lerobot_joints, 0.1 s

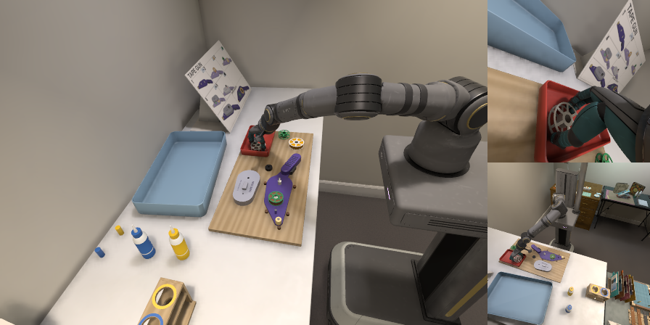R joints -28 73 -55 89 -103 -20 163, 584 -147 32, -3 -4 -100, 77 -64 1, 48, tips 13 9 104, 17 70 105, 3 69 105. Torso joints 576. Base. Camera 372 649 662, 25 -72 -65, -96 -25 -9
{"j1.pos": -28.4, "j2.pos": 72.5, "j3.pos": -54.8, "j4.pos": 88.7, "j5.pos": -103.3, "j6.pos": -20.1, "j7.pos": 163.3, "grip.pos": 60, "thumb_x.pos": 12.6, "thumb_y.pos": 8.9, "thumb_z.pos": 104.4, "index_x.pos": 17.3, "index_y.pos": 70.2, "index_z.pos": 105.2, "middle_x.pos": 3.3, "middle_y.pos": 69.1, "middle_z.pos": 104.9, "t1.pos": 576.1, "forward.pos": 0.0, "left.pos": 0.0, "turn_left.pos": 0.0}

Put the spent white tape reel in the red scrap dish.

{"j1.pos": -28.4, "j2.pos": 72.7, "j3.pos": -54.7, "j4.pos": 88.6, "j5.pos": -103.3, "j6.pos": -20.1, "j7.pos": 163.4, "grip.pos": 64, "thumb_x.pos": 12.6, "thumb_y.pos": 6.8, "thumb_z.pos": 104.4, "index_x.pos": 17.4, "index_y.pos": 72.3, "index_z.pos": 105.2, "middle_x.pos": 3.3, "middle_y.pos": 71.3, "middle_z.pos": 105.4, "t1.pos": 576.0, "forward.pos": 0.0, "left.pos": 0.0, "turn_left.pos": 0.0}
